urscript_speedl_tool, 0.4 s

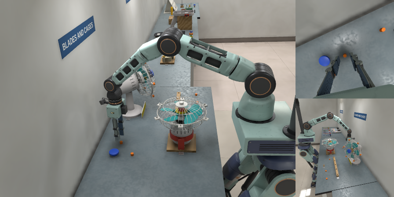R -193 806 1187, -1 100 1, 28 0 96, 40. Base. Camera 863, -3 46 89, 100 6 0

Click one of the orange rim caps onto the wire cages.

speedl(in_tool([-0.001, -0.001, 0.067, 0.00, -0.01, 0.00]), a=5)
rq_move(255)
set_base([0.000, 0.000, 0.000])
